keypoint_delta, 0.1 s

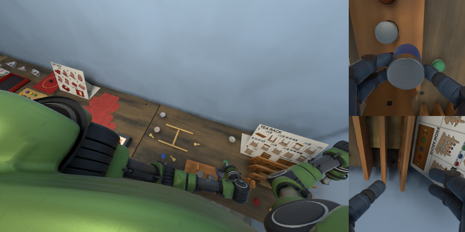R 807 742 71, 25 97 6, 16 -11 98, 56, tips 0 -37 145, 12 36 147, -12 36 146. L 304 829 64, -4 100 9, 37 -7 93, 37, tips 0 27 145, 12 -27 147, -12 -26 147. Base. Camera 1770, 0 86 51, 100 0 0

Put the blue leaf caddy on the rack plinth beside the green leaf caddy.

Rt500500500i500500500m500500500 L522550478504505470507499502t500492498i500507498m500506499 B500500500
